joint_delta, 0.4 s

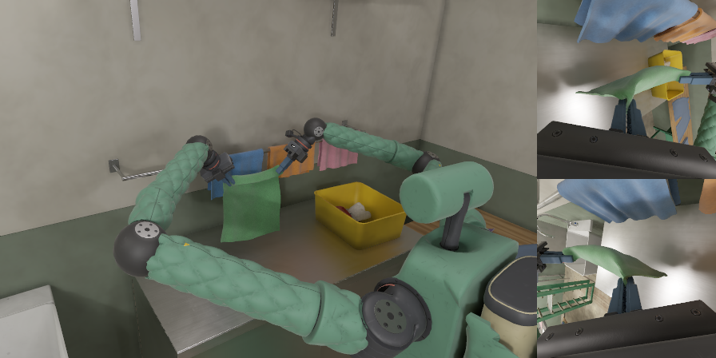R joints 100 47 -76 106 106 -67 47, 798 -86 358, 25 60 -76, 33 -79 -52, 3. L joints 118 47 -103 97 133 -61 15, 825 128 358, 9 -65 -76, -51 -68 52, 4. Torso joints 641. Base. Camera -270 881 948, 70 -59 -40, -64 -77 3

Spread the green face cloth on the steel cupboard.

R480540502467518492418497 L479432498462490541509496 B500500500
